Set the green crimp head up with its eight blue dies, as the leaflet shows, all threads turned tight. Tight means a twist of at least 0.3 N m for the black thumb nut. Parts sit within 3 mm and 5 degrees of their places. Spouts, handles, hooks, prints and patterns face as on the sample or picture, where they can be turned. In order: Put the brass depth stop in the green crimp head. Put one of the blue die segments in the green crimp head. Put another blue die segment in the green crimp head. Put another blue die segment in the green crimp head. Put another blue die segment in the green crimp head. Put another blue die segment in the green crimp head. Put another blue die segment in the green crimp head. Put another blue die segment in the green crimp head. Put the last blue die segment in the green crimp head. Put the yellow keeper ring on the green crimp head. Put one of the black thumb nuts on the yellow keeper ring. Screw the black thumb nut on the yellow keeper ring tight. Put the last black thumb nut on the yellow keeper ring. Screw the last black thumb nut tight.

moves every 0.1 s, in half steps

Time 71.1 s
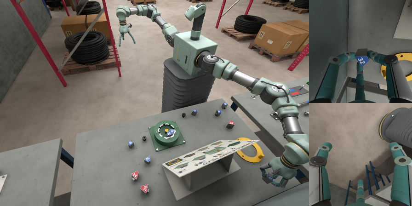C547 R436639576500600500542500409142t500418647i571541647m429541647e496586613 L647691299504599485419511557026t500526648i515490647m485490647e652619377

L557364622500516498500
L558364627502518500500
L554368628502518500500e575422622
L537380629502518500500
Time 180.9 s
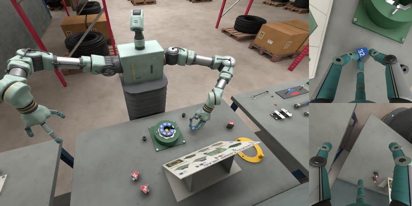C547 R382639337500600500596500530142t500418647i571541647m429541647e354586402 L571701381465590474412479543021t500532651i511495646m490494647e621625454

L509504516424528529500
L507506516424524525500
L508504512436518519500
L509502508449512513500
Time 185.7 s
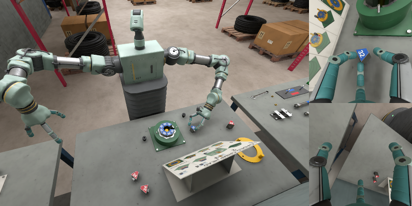C547 R382639337500600500596500530142t500418647i571541647m429541647e354586402 L572704382447563443423491563039t500544647i517491647m483490647e623634475

L504470499502500498500
L500456498509500494500
L498446498517500485500
L492448497531500473500
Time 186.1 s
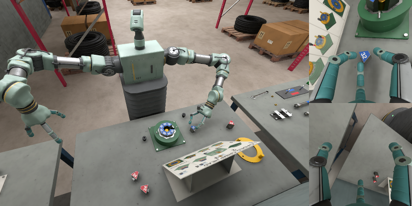C547 R382639337500600500596500530142t500418647i571541647m429541647e354586402 L572698382449568447423491563039t500544647i517491647m483490647e623631475

L491454492546498460500
L490464488561496446500
L491472484569492435500
Re503498496 L491478484569492433500e463436312
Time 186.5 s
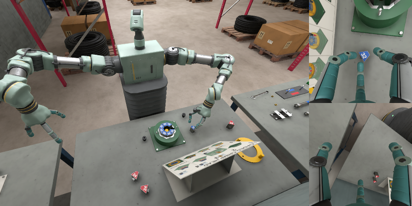C547 R382639337500600500596500530142t500418647i571541647m429541647e354586402 L571695381466588466421492560039t500544647i517491647m483490647e623626461

L490482486565492435500
L492484490554494447500
L493488495540494461500
L496490499525496476500
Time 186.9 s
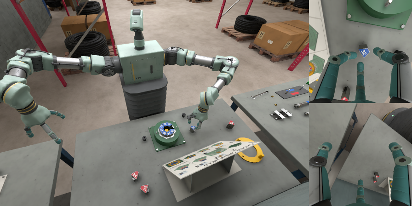C547 R382639337500600500596500530142t500418647i571541647m429541647e354586402 L570693380496600496417499556039t500544647i517491647m483490647e616616437

L500494502513498486500
hold
hold
hold
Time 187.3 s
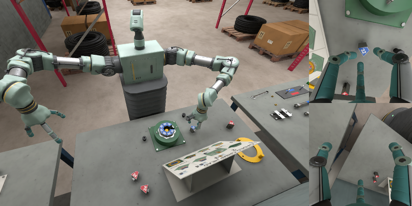C547 R382639337500600500596500530142t500418647i571541647m429541647e354586402 L570692380500600500417500555039t500544647i517491647m483490647e613614432

hold
L500508502
L502518502
L504534503500498502500
L504546503
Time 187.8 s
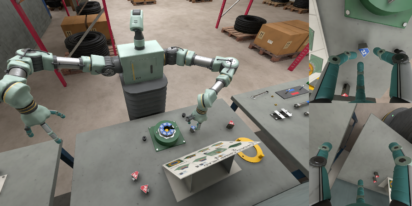C547 R382639337500600500596500530142t500418647i571541647m429541647e354586402 L570695380500600500417500555039t500544647i517491647m483490647e613616432

L504550503
L502548502
L499536504500500500500
L497524504
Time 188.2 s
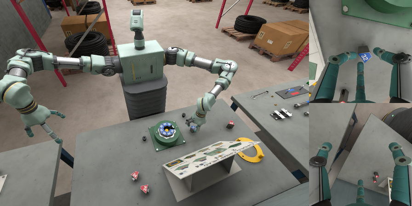C547 R382639337500600500596500530142t500418647i571541647m429541647e354586402 L571702380500600500416500554039t500544647i517491647m483490647e613620431

hold
L499506504
hold
hold
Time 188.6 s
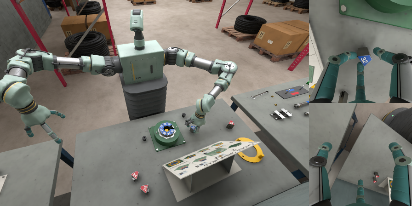C547 R382639337500600500596500530142t500418647i571541647m429541647e354586402 L570704380500600500416500554039t500544647i517491647m483490647e613621431

hold
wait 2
Lt500489500
Lt500484501
Lt500484501
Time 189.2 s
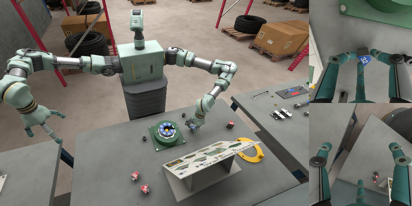C547 R382639337500600500596500530142t500418647i571541647m429541647e354586402 L570704380500600500416500555032t500533647i517491647m483490647e613621431

Lt500486500
Lt500482497
Lt500480496m500502500
Lt500478493i500503499m501505499
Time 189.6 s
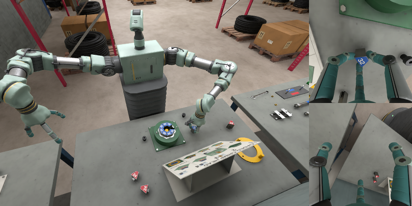C547 R382639337500600500596500530142t500418647i571541647m429541647e354586402 L570704380500600500416500555029t500523649i517486647m483486647e613621431

Lt500476490i500508498m501509498
Lt500477488i500513498m501514497
Lt500479488i499517497m503517496
Lt500481489i496518496m505519494
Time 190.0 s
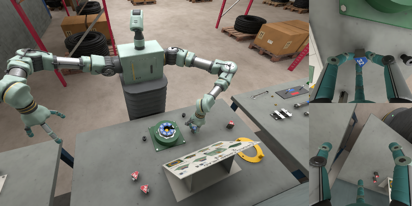C547 R382639337500600500596500530142t500418647i571541647m429541647e354586402 L570704380500600500416500555028t500522648i517486647m483486647e613621431

hold
hold
hold
L500488502
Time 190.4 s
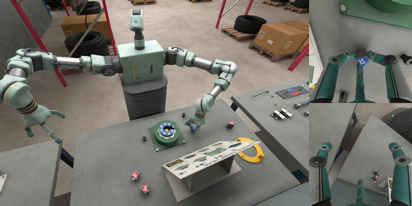C547 R382639337500600500596500530142t500418647i571541647m429541647e354586402 L570704380500600500416500555028t500525648i516488647m483488647e613621431

L498474502
L486448499
L468422498
L438398495
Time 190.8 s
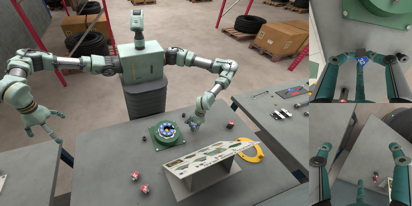C547 R382639337500600500596500530142t500418647i571541647m429541647e354586402 L569699380500600500416500555028t500525648i516488647m483488647e613618431

L412388494500496500500
L400394492500482500500
L398410493500466500500
L412438494502442500500
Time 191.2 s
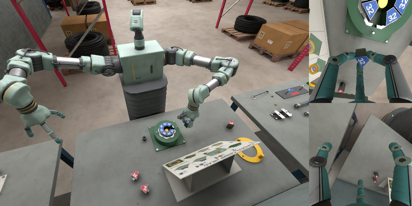C547 R382639337500600500596500530142t500418647i571541647m429541647e354586402 L554682378500600500411500546028t500525648i516488647m483488647e608611423

L425462496502422500500
L438482497502406500500
L442492497500400500500
L436496496500408500500
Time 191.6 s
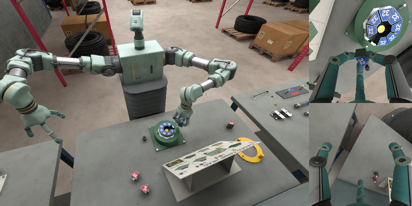C547 R382639337500600500596500530142t500418647i571541647m429541647e354586402 L544680377500600501400500502028t500525648i516488647m483488647e602611416

L428498495500420500500
L430500495500444500500
L438500495500464500500
L458500498
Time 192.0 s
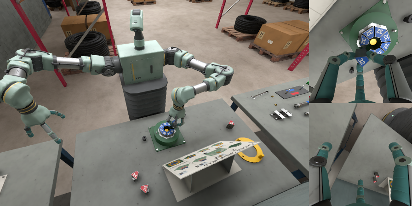C547 R382639337500600500596500530142t500418647i571541647m429541647e354586402 L534680376500600501403500474028t500525648i516488647m483488647e596614409

hold
hold
hold
hold
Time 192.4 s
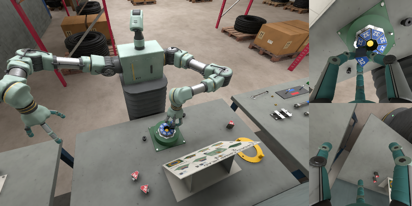C547 R382639337500600500596500530142t500418647i571541647m429541647e354586402 L531680376500600501404500471028t500525648i516488647m483488647e594614407

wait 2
L501498504498500500500
L503500505
L505504505496502497500
L507508505
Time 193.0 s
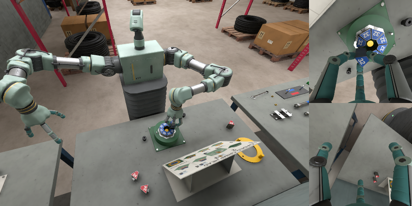C547 R382639337500600500596500530142t500418647i571541647m429541647e354586402 L531681376500600500404500471028t500525648i516488647m483488647e594615407

L505510505
L504512503
L502514502
L500514502
